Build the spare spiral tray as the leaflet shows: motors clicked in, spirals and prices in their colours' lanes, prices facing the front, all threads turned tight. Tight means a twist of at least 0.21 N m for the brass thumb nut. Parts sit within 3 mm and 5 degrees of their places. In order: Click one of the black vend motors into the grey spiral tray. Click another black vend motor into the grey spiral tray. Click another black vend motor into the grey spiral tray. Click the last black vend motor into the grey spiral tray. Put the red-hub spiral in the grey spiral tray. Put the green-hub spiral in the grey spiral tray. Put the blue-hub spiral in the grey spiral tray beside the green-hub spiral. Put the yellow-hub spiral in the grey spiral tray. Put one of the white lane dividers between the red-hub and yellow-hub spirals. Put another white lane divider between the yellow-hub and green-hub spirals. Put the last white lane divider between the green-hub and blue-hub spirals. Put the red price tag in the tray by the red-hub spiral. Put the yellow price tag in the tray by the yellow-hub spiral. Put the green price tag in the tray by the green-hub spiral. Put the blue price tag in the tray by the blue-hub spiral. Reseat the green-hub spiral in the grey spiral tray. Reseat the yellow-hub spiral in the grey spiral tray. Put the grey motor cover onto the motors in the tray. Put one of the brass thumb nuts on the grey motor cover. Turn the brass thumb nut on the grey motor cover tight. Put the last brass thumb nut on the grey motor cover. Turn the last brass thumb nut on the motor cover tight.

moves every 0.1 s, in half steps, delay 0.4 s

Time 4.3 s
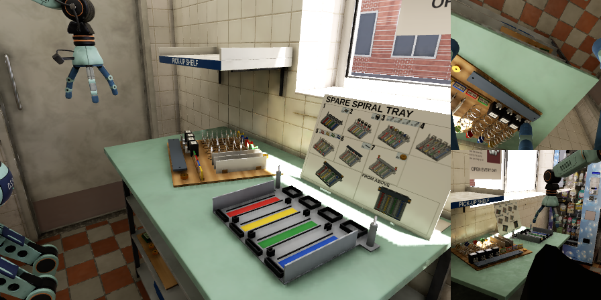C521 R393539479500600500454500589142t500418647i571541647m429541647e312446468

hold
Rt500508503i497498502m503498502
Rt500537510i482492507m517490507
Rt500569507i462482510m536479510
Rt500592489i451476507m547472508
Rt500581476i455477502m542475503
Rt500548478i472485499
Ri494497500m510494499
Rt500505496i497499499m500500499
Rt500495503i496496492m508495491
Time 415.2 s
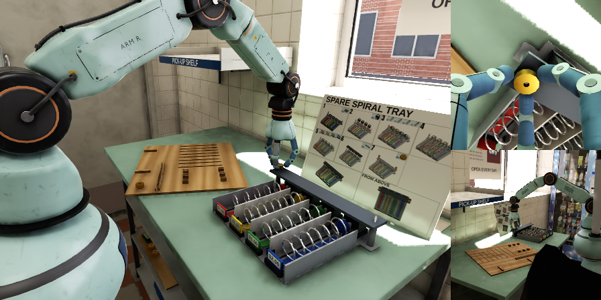C521 R542591458501600500559499419031t500476646i521511646m480512646e486481410

R500500500500388500500
R500500500498388499500
R500500500498388499500
R500500500500388500500
R500500500500388500500
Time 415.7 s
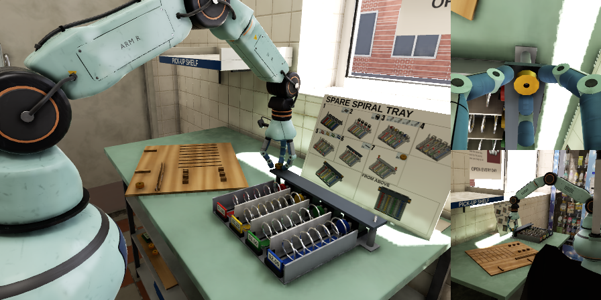C521 R542591458501600500598499521031t500476646i521512646m479512646e486480410

R500500500498388499500
R500500500498390499500
R500500500500388500500
R500500500500388500500
R500500500499388497500
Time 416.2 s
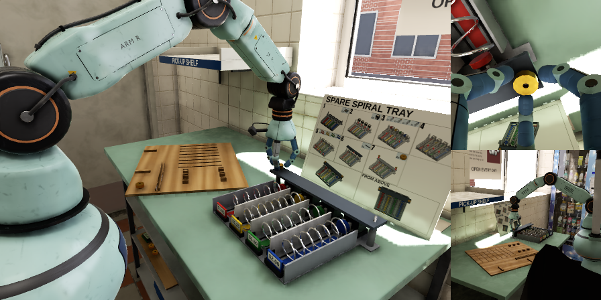C521 R542591458501600501531499595031t500476646i521512646m479512646e486480409

R500500500499388497500
R500500500498388499500
R500500500498388499500
R500500500500388500500
R500500500500390500500
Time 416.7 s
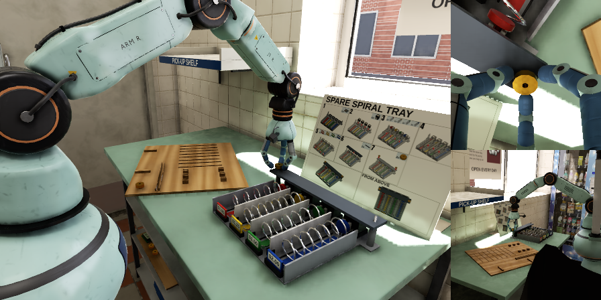C521 R542591458500600501442499582031t500476646i521512646m479512646e487480409

R500500500498398499500
R500500500498434499500
R500500500500476500500
hold
hold
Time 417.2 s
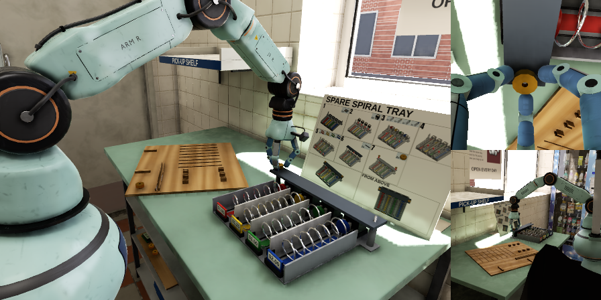C521 R541591458500600500402500481031t500476646i521512646m479512646e487481410

Rt500504500i497498500m503498500
hold
R502502501i496498500m503498500
Rt500501500i499500500m501500500
Rt500503499i495497498m505497498
Rt500504498i494496497m506497497
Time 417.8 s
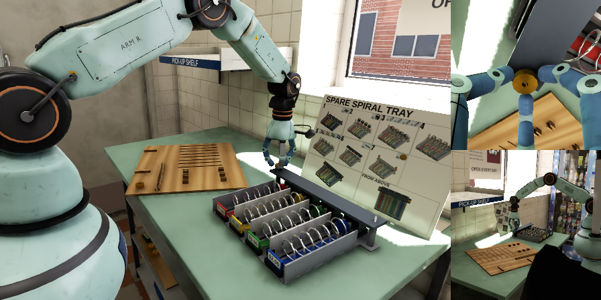C521 R541591458500600500412500453031t500476646i521512646m479512646e487481410

R500500500500506500500
R500500500500546500500t500505497i493496496m506497497
R500500500500588500500t500506497i491495495m507496496
R500498500500606500500t500507497i489495495m508494496
R500498500500612500500t500508497i488495495m510493495
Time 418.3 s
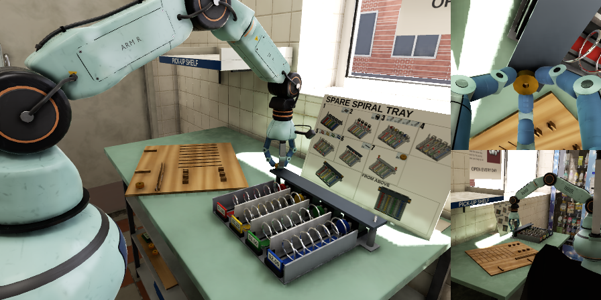C521 R542591458500600500411500454023t500480646i517510646m483510646e487481410

R500498500500612500500t500509496i486494493m511492494
R500498500500612500500t500510496m512491493
R500498500500612500500
R500498500500612500500
R500498500502610501500i486494493
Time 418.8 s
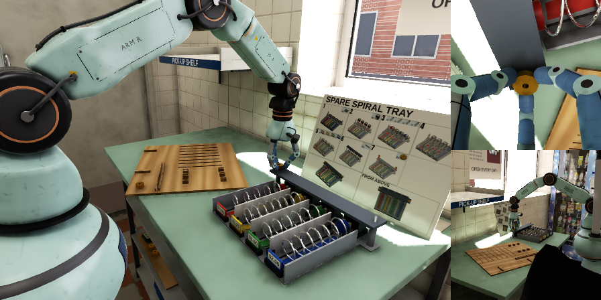C521 R542591458500600500407500536022t500481645i517509645m484510645e487481410

R500500500502612501500
R500500500500614500500
R500498500500612500500
R500498500500612500500
R501500498502612501500
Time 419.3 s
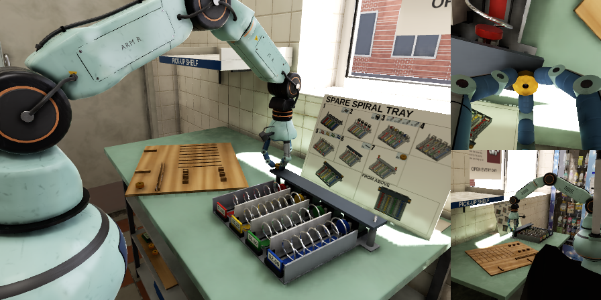C521 R542591458500600500483500599021t500481645i517509645m484510645e487481410

R501500498502610501500
R501498498500612500500
R500498500499614502500
R500500500500614500500
R499500497500610500500
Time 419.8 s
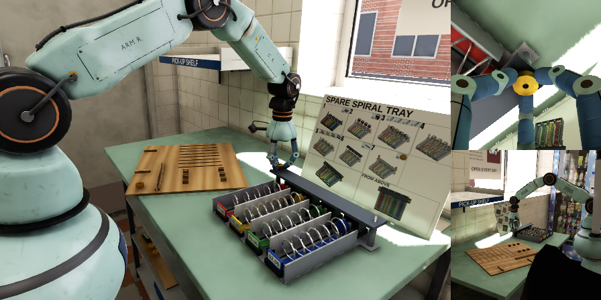C521 R542591458500600500570500572021t500481645i517509645m484510645e487481410

R499498497502612501500
R501500498502610501500
R498500499500610500500
R498498499500612500500
R498498499500612500500
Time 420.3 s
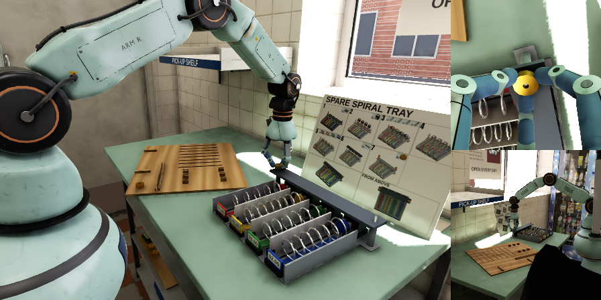C521 R542591458500600500594500466021t500481645i517509645m484510645e487481410

R498498499500610500500
R498498499500612500500
R498498499500612500500
R500498500500606500500
R500498500500566500500
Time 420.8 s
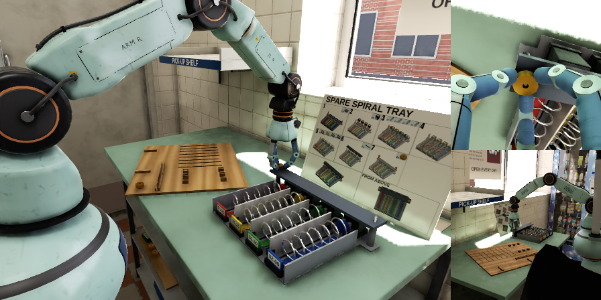C521 R542591458500600500518500402021t500481645i517509645m484510645e487481410

R500498500500524500500
Rt500508496i488496494m509493495
Rt500506497i490498496m507494496
hold
hold
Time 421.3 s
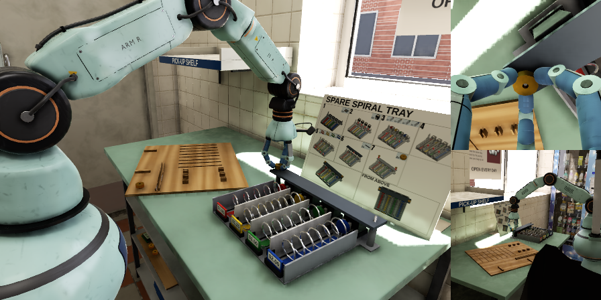C521 R542591458500600500441500419021t500481645i517509645m484509645e487481410

hold
R497498501
hold
Ri490496495m509494495
Rt500508497i489495495m510493495
Rt500509496i487494493m512492494
Rt500505498i493497497m506496497
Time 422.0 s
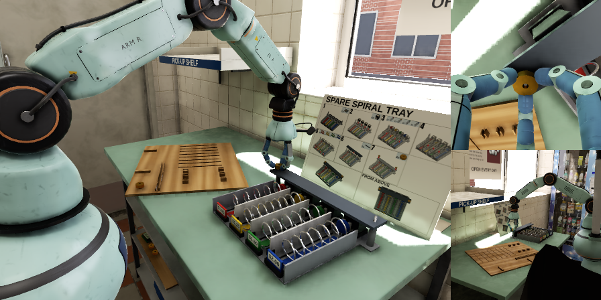C521 R542591458500600500441500419022t500481645i517510645m483509645e487481410

Rt500499500i500501500m499500500
Rt500498500i501501500m498501500
Ri501501500
R500498500500476500500
R500498500500430500500
R500500500500400500500
R500500500500392500500
R500500500498390499500
R500500500498388499500
R500500500500386500500
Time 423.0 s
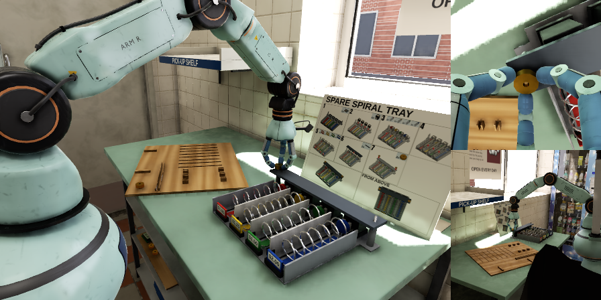C521 R542591458500600500472500404026t500479646i518511646m482510645e487481410

R500500500500388500500
R500500500498390499500
R498500499498388499500
R498500499500388500500
R500498500500390500500
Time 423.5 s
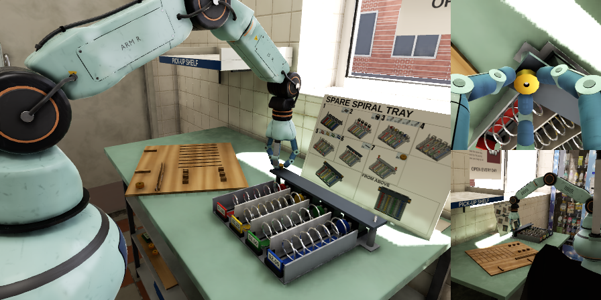C521 R542591458500600500568500426027t500479646i518511646m481510645e487481410

R500500500498388499500
R500500500498388499500
R500500500500390500500
R500498500500388500500t500499500i501500500
R500500500498388499500
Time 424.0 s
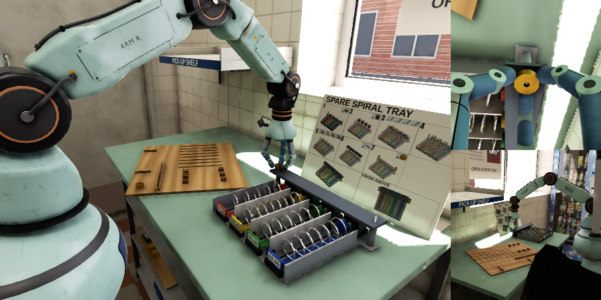C521 R542591458501600500598499521027t500479646i518512646m481510645e486480410

R498500499498388499500
R498500499498388499500m500501501
R500500500500388500500m500501501
R500500500500388500500
R500500500498388499500i501500500
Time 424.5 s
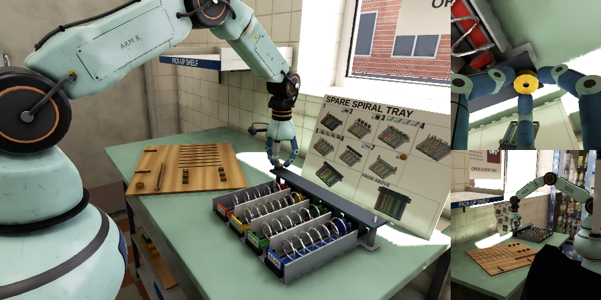C521 R542591458501600500531499595028t500478646i519511646m481510645e486480410

R500500500498388499500t500499501
R500500500498388499500
R500500500500388500500i501501501m499501500
R500500500500390500500t500499500
R500500500500388500500
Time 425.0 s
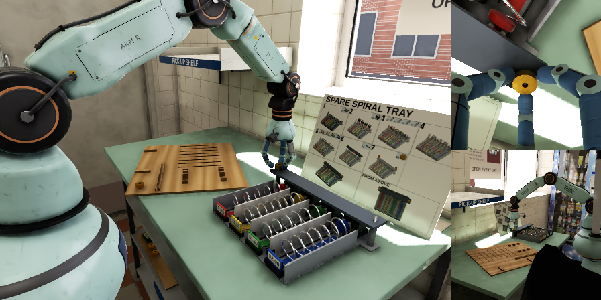C521 R541591458501600500434500575029t500478646i519511646m480511646e486480409

R500500500499388497500
R500500500501412498500
R500498500500460500500
R500500500500490500500
R500500500
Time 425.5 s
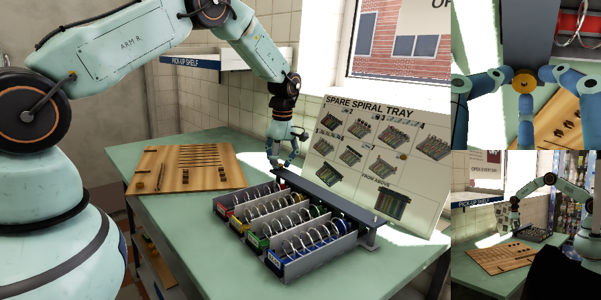C521 R541591458500600500402500480032t500476646i521512647m479512646e487481409

hold
Rt500504500i495497500m504498500
R502502501
R502502501500526500500t500504500m504498500
R501502498499570502500t500501499i498498498m502499499
R501500498499600502500t500505497i492496495m507496496
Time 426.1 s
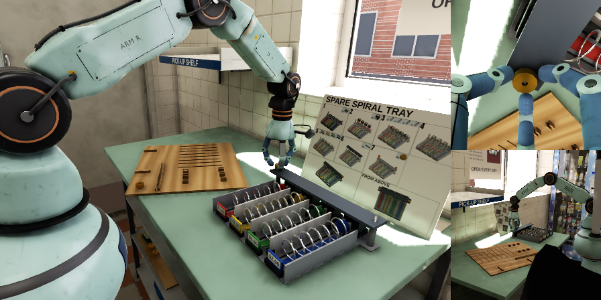C521 R541591458500600501412501453032t500476646i521512647m479512646e486480409

R500500500502610501500t500510495i486493492m512492493
R501500503502612501500t500511495i485493492m514490492
R502500501499614502500
R502498501499612502500i486494493m512490493
R502498501502610501500t500509496
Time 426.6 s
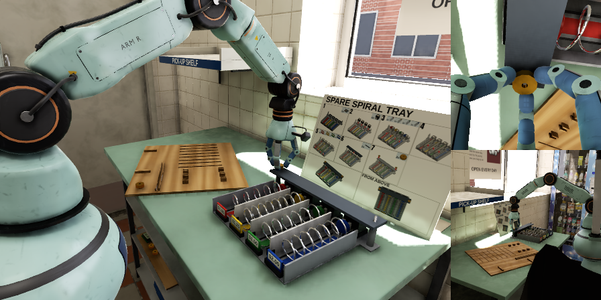C521 R542591458500600500400500495024t500480646i517509646m483511646e487481409

R502500501502612501500m512489493
R503498499500612500500i485495493
R503498499499612502500
R503500499502612501500
R501500498502610501500
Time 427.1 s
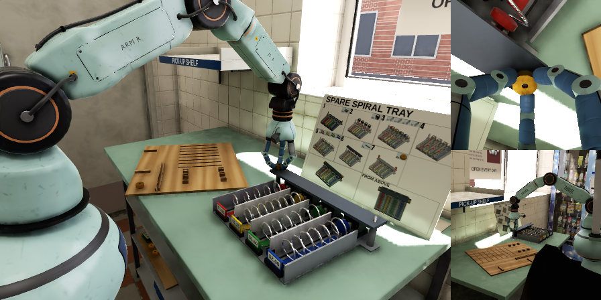C521 R541591458500600501445499584021t500481645i516508645m484511645e487481409

R501498498501612503500
R501500498499612502500
R502500496499612502500
R502500496502612501500m512488492
R500500496502612501500
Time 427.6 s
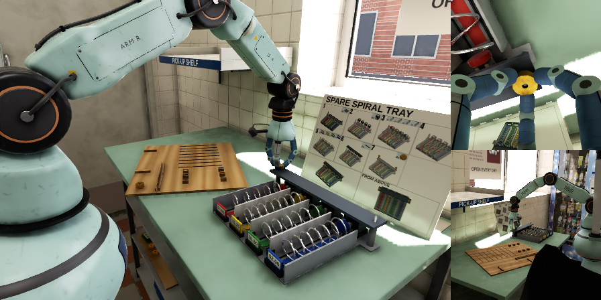C521 R541591458500600501545499589021t500481645i516509645m484511646e487480409

R499500497499610502500
R499500497499612502500
R499500497502612501500
R497500496502612501500
R497500496499610502500
